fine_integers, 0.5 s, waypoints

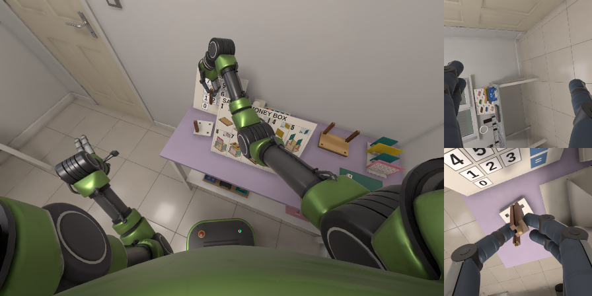R 735 10 232, -1 0 -100, -65 -76 1, 12, tips 0 -11 145, 12 15 147, -12 21 146. L 446 489 200, 72 53 -44, -36 -26 -90, 126, tips 0 75 145, 12 -74 147, -12 -74 147. Base. Head -4 61. Camera 100 -3 806, 48 -3 -87, -7 -100 0
73515,983,23245,29396,-10961,-62,1213,0,-1087,14513,1151,1528,14724,-1152,2145,14615,44643,48874,20018,-18532,9494,-5841,12610,0,7517,14543,1151,-7408,14653,-1151,-7408,14653,0,0,0,-698,10603

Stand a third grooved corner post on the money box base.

73592,-15790,27458,28796,-12275,8,0,0,-548,14307,1152,812,14487,-1152,2136,14620,44615,48825,20058,-18524,9492,-5838,12610,0,7519,14542,1151,-7410,14652,-1152,-7410,14652,-4,-12,4,-698,10603
